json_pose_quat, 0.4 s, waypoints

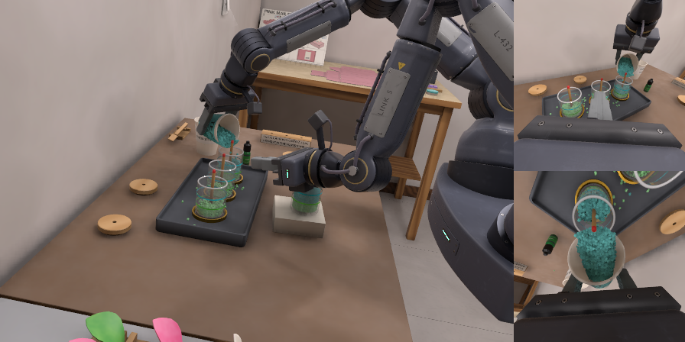R 668 -206 118, 36 -30 -88, 64 77 0, 54. L 532 -16 126, 83 -48 -27, -50 -87 -1, 0. Base. Camera 454 824 462, 9 -92 -39, -98 -14 12
{"right": {"position": [0.668, -0.206, 0.118], "rotation": [0.226, 0.332, 0.912, -0.083], "gripper": 0.054}, "left": {"position": [0.532, -0.016, 0.126], "rotation": [0.154, 0.769, -0.208, 0.584], "gripper": 0.000}, "base": [0.000, 0.000, 0.000]}

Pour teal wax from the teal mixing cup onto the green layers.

{"right": {"position": [0.667, -0.204, 0.121], "rotation": [0.232, 0.329, 0.912, -0.081], "gripper": 0.051}, "left": {"position": [0.531, -0.015, 0.126]}}
